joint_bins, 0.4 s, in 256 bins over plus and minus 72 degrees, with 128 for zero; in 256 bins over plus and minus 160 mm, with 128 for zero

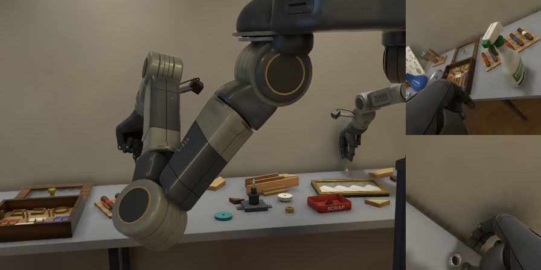R joints 70 74 -96 46 76 -38 10, 541 -625 67, -1 0 -100, 87 -49 -1, 24, tips 15 27 124, 23 66 125, 7 67 126, -10 40 66, -21 39 60. L joints 67 47 -62 125 40 -100 26, 428 258 225, 0 0 -100, -100 0 0, 31, tips 15 -15 124, 15 -78 125, 7 -44 74, -10 -40 66, -21 -39 60. Torso joints 564. Base. Camera -469 762 487, 79 -58 -20, -60 -80 -3

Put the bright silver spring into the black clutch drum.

128 128 128 128 128 128 128 64 128 128 128 128 128 128 128 128 128 128 128 128 128 128 128 128 128 128 128 128 128 128 82 128 128 128 128 128 128 128 128 128 128 128 128 128 128 128 128 128 128 128
